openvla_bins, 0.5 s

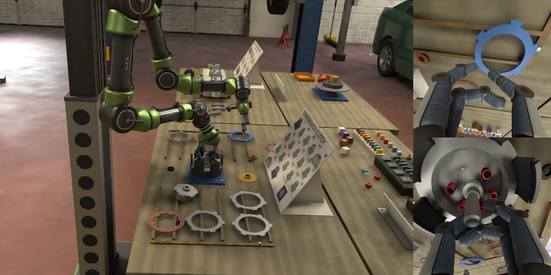R -1 90 1748, -9 81 57, -96 -22 16, 0, tips 0 -11 145, 12 11 146, -12 -21 97. L 189 -42 2037, 13 94 31, -1 -31 95, 0, tips 0 19 146, 12 -17 147, -12 22 97. Base. Camera 1650, 5 -92 -40

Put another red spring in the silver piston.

128 128 128 128 128 128 13 128 116 131 128 137 131 128 128 128 128 128 128 128 128 128 0 128 128 128 128 128 128 128 128 128 128 128 128
